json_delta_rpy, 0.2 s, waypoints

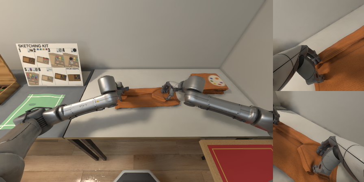R 609 -194 24, -1 26 -97, 98 19 5, 43, tips 14 21 134, 24 80 135, 6 81 135, -11 81 131. L 604 103 24, 1 -10 -99, -100 -5 0, 46, tips 14 -20 134, 25 -82 135, 7 -81 135, -11 -82 131. Base. Head 0 46. Camera 135 -1 559, 69 0 -72, 0 -100 0

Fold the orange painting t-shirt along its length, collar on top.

{"right": {"position": {"x": -0.1, "y": 1.5, "z": -3.0}, "thumb": {"thumb_x": 0.0, "thumb_y": -0.1, "thumb_z": 0.0}, "index": {"index_x": 0.0, "index_y": 0.1, "index_z": 0.0}, "middle": {"middle_x": 0.0, "middle_y": -0.5, "middle_z": 0.0}, "ring": {"ring_x": 0.0, "ring_y": -0.6, "ring_z": 0.0}}, "left": {"position": {"x": -0.1, "y": 0.5, "z": -1.5}, "thumb": {"thumb_x": 0.4, "thumb_y": 0.2, "thumb_z": 0.0}, "index": {"index_x": 0.0, "index_y": -0.1, "index_z": 0.0}, "middle": {"middle_x": 0.0, "middle_y": 0.2, "middle_z": 0.0}, "ring": {"ring_x": 0.0, "ring_y": 0.7, "ring_z": 0.0}}, "base": {"forward": 0.1, "left": 0.0, "turn_left": 0.0}}
